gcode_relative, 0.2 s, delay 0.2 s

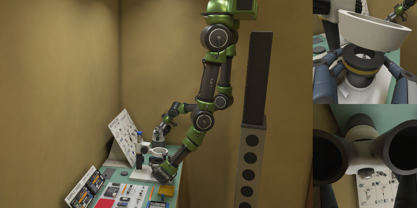R 520 -336 904, 53 16 -83, -22 97 5, 97, tips 0 -58 145, 12 57 146, -12 57 146. L 367 83 862, 62 -76 -22, -76 -65 10, 74, tips 0 47 145, 12 -54 146, -12 -35 147. Base. Camera -105 1579 1591, 31 -92 -23, -95 -32 3

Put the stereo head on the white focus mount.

T1 G91 G1 X-0.7 Y0.0 Z0.9 A0.0 B0.0 C0.0 S82.8
T2 G91 G1 X-0.3 Y0.1 Z0.1 A0.0 B0.0 C0.0 S59.1
